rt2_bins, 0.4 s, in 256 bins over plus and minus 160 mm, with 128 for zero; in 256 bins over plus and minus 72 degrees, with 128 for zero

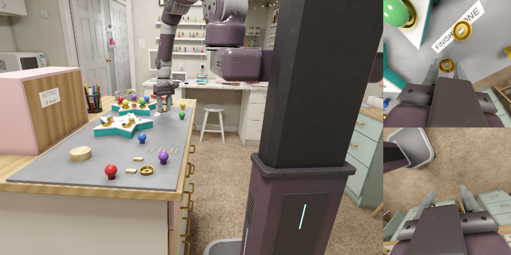R 349 -258 178, 0 0 -100, 98 -22 0, 63. L 444 378 48, 0 0 -100, 49 -87 0, 38. Base. Camera -646 351 348, 93 -10 -35, -10 -100 2

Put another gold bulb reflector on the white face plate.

0 128 128 128 128 128 128 84 89 182 148 128 128 128 168 128 128 128
